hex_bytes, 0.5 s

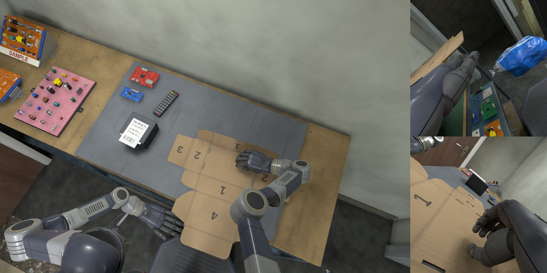R 156 1053 297, -48 86 17, -81 -51 28, 19, tips 15 31 124, 21 65 125, 4 65 125, -12 65 122, -28 67 109. L -170 1150 70, 31 94 -14, -85 34 39, 30, tips 56 -104 74, 27 -144 97, 4 -154 102, -18 -145 97, -40 -123 85. Base. Camera 1949, 0 93 38, 100 0 0

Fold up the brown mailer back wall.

7FD7F980280A7FE7F07EC8008008008008008008008008008008008008008008005BA605480800800800B15800800800800800800800800800800800800800800800800800800
